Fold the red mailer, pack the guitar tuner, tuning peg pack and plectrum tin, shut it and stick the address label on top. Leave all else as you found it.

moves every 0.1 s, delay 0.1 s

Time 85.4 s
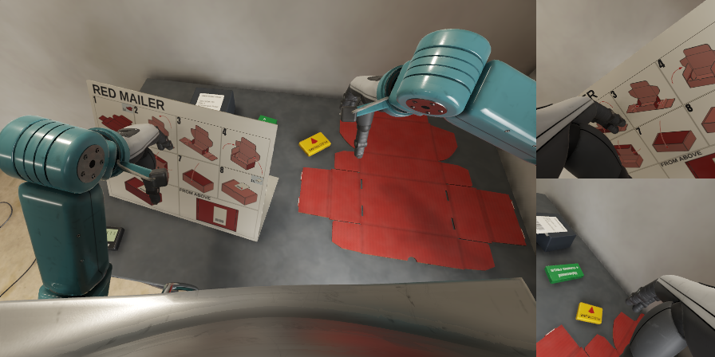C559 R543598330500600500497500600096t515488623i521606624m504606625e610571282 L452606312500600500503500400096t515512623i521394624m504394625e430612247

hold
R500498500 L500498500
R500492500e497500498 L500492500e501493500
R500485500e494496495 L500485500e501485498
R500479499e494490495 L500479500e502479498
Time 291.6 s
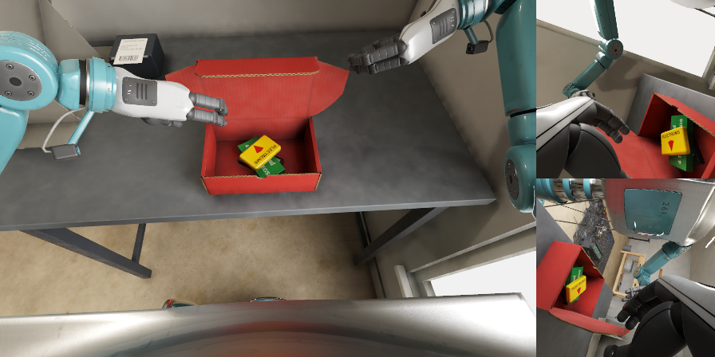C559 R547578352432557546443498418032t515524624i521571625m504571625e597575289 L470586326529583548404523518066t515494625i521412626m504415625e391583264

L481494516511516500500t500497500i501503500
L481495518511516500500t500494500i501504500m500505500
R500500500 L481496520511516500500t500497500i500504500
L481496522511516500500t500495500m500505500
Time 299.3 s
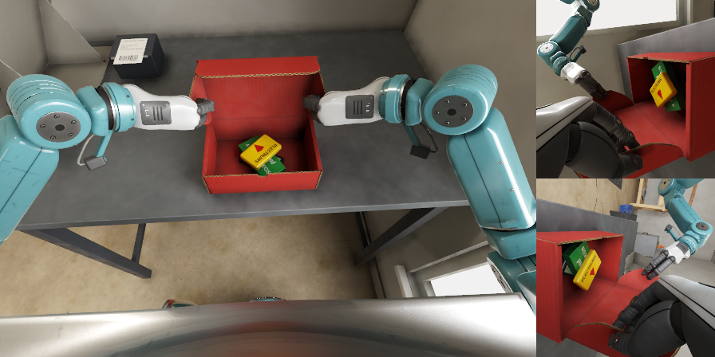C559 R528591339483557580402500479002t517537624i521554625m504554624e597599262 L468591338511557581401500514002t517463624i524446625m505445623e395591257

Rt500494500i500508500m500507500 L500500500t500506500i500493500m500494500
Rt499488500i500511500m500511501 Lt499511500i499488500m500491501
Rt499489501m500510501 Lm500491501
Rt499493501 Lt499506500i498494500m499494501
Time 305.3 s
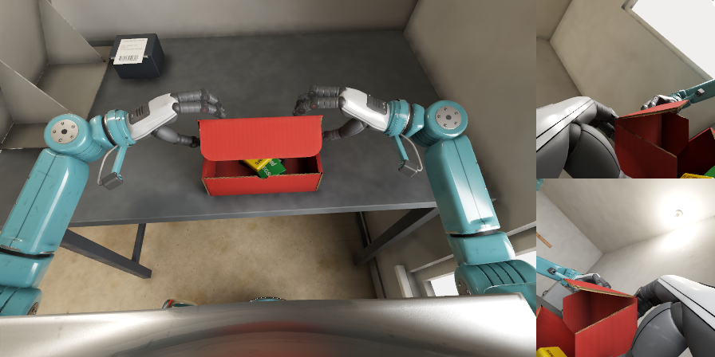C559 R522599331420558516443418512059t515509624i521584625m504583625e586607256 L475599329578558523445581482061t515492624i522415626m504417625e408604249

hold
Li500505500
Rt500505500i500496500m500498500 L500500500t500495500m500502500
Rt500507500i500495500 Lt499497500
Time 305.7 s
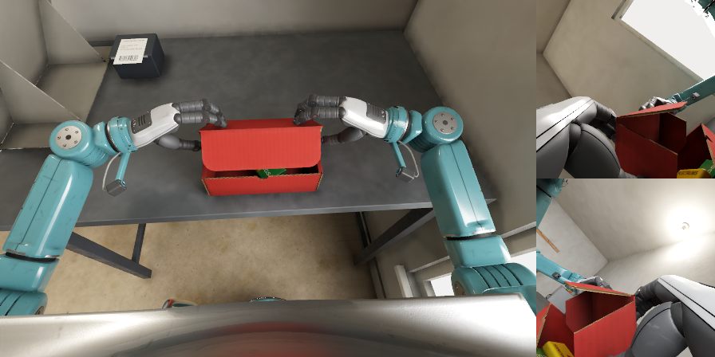C559 R522600331420557516444418509058t516510625i521584625m504582625e586607256 L475600329578558524444582486053t516487624i521417626m504420626e408604249

R500500500500500498500t500505500i500497500 L500500500500500501500t500498500i500502500
R502498499498501492500t500501500i500499500m500501500 L498498499500501507500t500499500i500501500m500499500
R505495498496501487500t500499500m500501500 L497496497499501512500t500501500i500499500m500498500
R505493497491502487500t500498500i500501500 L497496498499501509500t500502500i500498500m500497500
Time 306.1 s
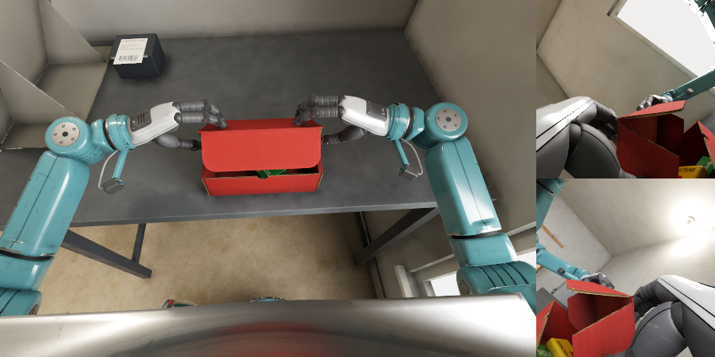C559 R524599330426565515436424512056t515511625i521584625m504582625e590605257 L474599328573565523437576486054t515487624i521416626m504420626e405602250

R503494497486503490500t500499500i500499500m500499500 Lt500503500i500498500m500497500
R501495497483504494500t500499500i501500500m500501500 Lt500503500i500498500m500496500
R500495497482504497500t500497500i500502500m500503500 Lt501503500i500498500
R500495497482505498500t500491500i500509500m500510500 Li500498500
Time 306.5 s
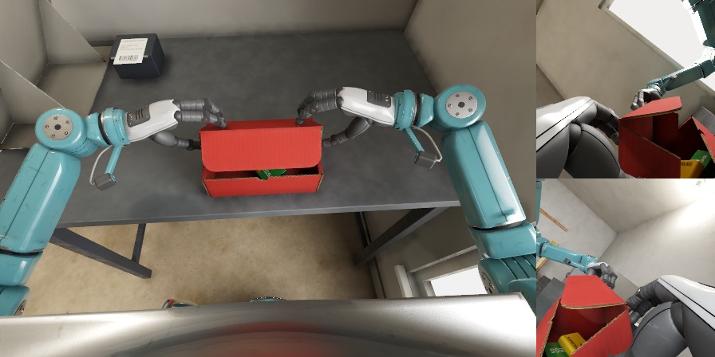C559 R525597328434575502429436531058t515510625i521584625m504583625e595602259 L473599328571567522435574486060t515490624i521413626m504416625e403601251

R500495498482505498500t500496500i500504500m500505500
R499495498481505498500t500493500i500506500m500507500
R499495497481505498500t500494500i500503500m500505500
R500496497482505498500t500489499i500509500m500510500
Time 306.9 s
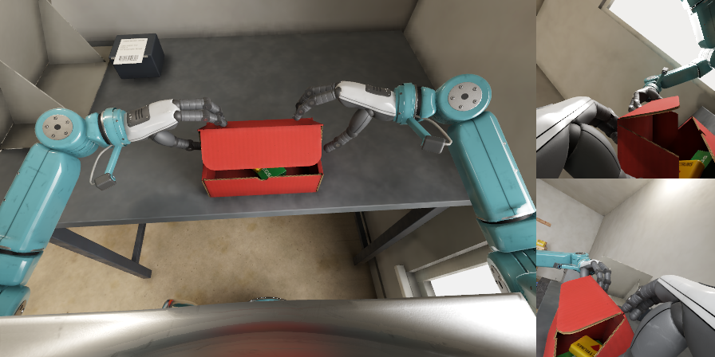C559 R524595327436575486431450552075t515502625i521592626m504591625e598599262 L473599328571567523435574486062t516491624i520412626m504416625e404601251

R500496497482505498500t500495499i500504500m500505500 Li501500500
R500496497482505498500t500494500i500507500m500507500
R500496497482505498500
R500496497481505498500t500496500i500504500m500505500
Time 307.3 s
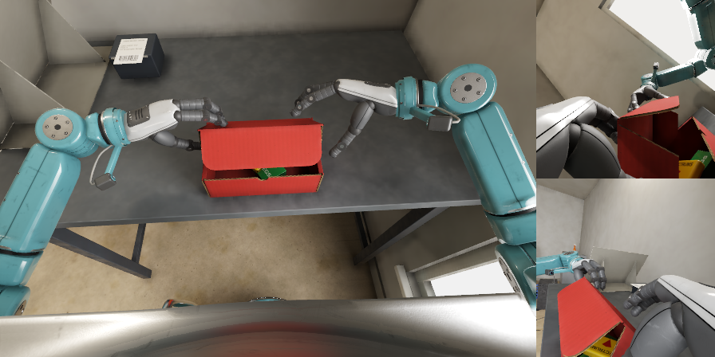C559 R524594325436571471434468568091t515493624i521600626m504599626e600596264 L473599328571567523435574486062t516491624i521412626m504416625e404601251

R500496498481505498500t500498500i500502500m500503500
R500497498482505497500t500498500i500502500m500503500
R500497497482505497500t500497499i500503499m500503500 Li501501500
R500496496482506498500
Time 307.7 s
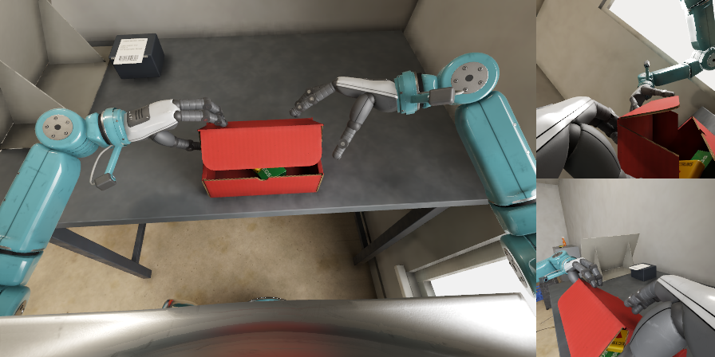C559 R524592323436564458439491579096t515491624i522603625m504603626e601594267 L473599328571567523435574486062t516491624i521412626m504416625e404601251

R499497497483505498500
R499498498489503499500 Li500501500
hold
hold
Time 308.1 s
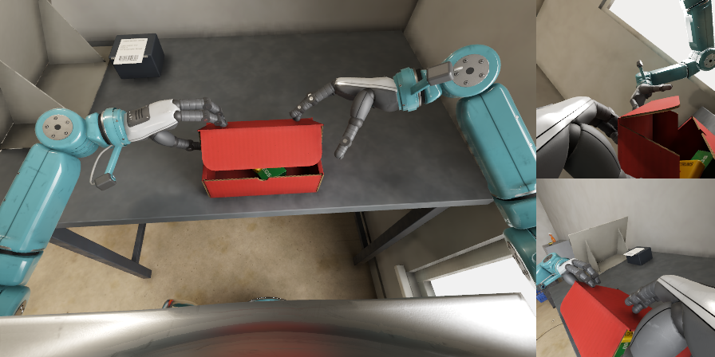C559 R524591322435557451443505582096t515489623i522605625m504604626e601593268 L474599328571567522435574486062t516491624i521412626m504416625e404601251

hold
R489499502497507500500t500503501i500497501m500497500
R479499503495513501500i500494501m500496500
R477500501498512502500m500496500
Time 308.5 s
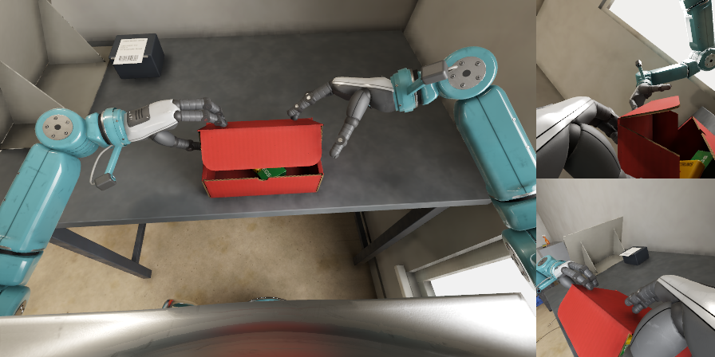C559 R520590323430555455451508587096t515491624i521602626m504602626e600594268 L473599328571567522435574486062t516491624i521412626m504416625e404601251

R483503500504508502500t500506501i500495500m500496500
R491506499511502501500t500505500i500497499m500496499
R496510497515498500500t500507500i500496500m500496500 Li500502501
R499510498517497500500t500503500i500496500m500495500
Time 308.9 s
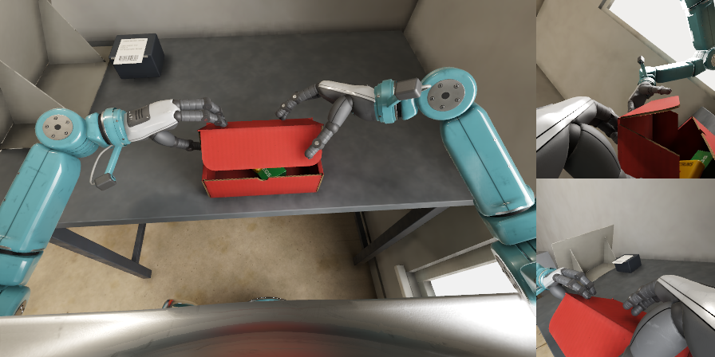C559 R515593323427559466455496589084t515497625i521596625m504597625e599597264 L473599328571567523435574486062t516491624i521412626m504416625e404601251

R500510498518497500500t500504500i500494500m500495500
R500509499518496501500t500504500m500495500 Li500501500
R500509500518496501500t499501500i500495500m500495500
R500508501517496501500t499503500m500498500 L500500500
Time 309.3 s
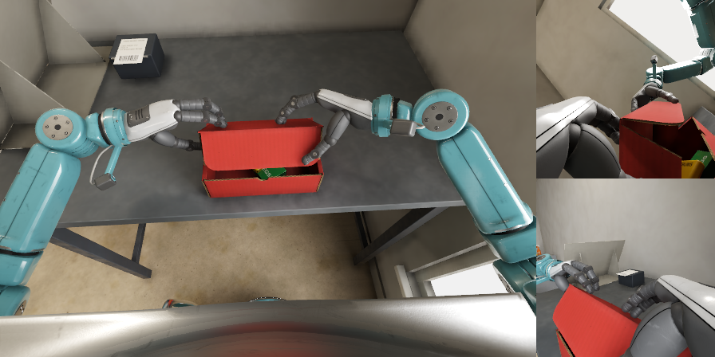C559 R515597323428566479451473583074t517501625i521590625m504592625e599600258 L474599328571567522435574486061t516491624i521414626m504416625e404601251

R500507501516495501500t499513501i499491501m500496500 Lm500498500
R500507501515494500500t499525500i499486500m500494500 Lt499501500i500501499
R500507502514494500500t499526498i499483499m500492499
R499505501509496500500t500522497i500481497m500490499
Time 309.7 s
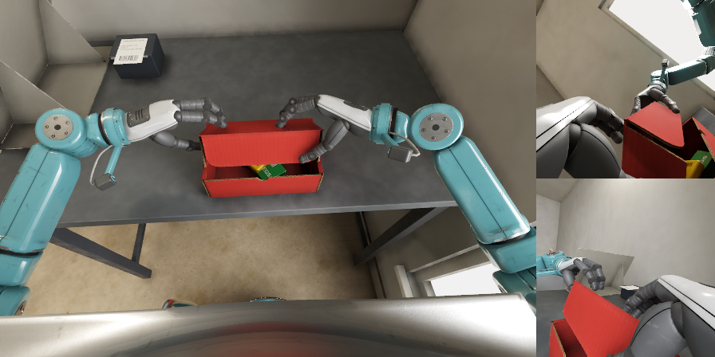C559 R515599324429569489445455570052t517517625i521583626m504586625e598601256 L474599328571567522435574486062t515492624i521415626m504414625e404601251

Rt500518495i500476495m500487498 Li500499500
R501501500t499508498i500483498m500489500
Rt498503499i500489499
Rt498499500i499493499m500496500
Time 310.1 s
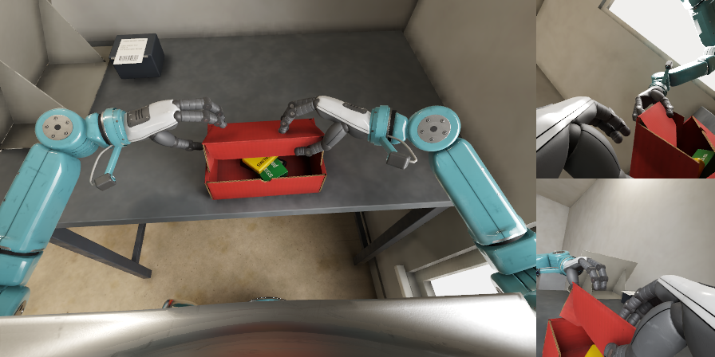C559 R515600324429569490445452568035t516525623i522574625m504576625e598601256 L473599328571567523435574486063t515492624i521414625m504414625e403601251

Rt499497500i499496499m500498500 L500500499500499501500t500503500i500497500m500497500
Rt499496500i499497500m500499500 L500502495500499502500t500506500i500495500m500495500
R501503499498499499500t499498500i500498500 L498502491500498503500t500503500i500498500m500498500
R503509494496498497500t499501500i500499500m500499500 L485497492499498503500t500507500i500494500m500494500
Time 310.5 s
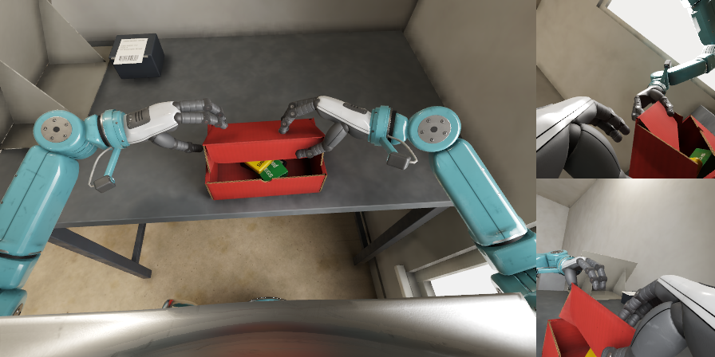C559 R515600324429569490444453569041t517519624i521574625m504576625e598601256 L473599326569569524433573485071t515496624i521410626m504410625e402601249

R506516488493497496500i500501500m500501500 L472489496497498502500t500503500i500497500m500497500
R506523483493500498500t499502500i500502500m500501500 L465484499496498501500t500506500i500494500m500493500
R504526482494503501500i500501500m500497499 L466485500496499501500t500504500i500496500m500496500
R502526485495502500500t499501500i500502500m500495499 L479490500
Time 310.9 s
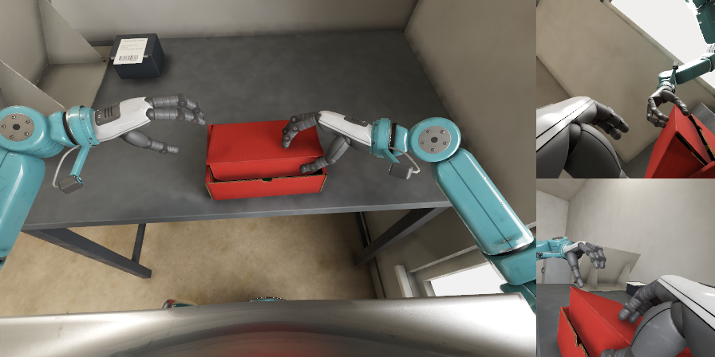C559 R517608318429569485444459572047t517518624i521576625m504584626e600602249 L460594325567571522432570480082t515502625i521405626m504404626e394596246

R501520490496500498500t499497500i500505500m500498499
R504501491497499498500t499491500i500508500m500503500e504499494 L500500501
R508483489m500504500
R506482492t499494500m500503500
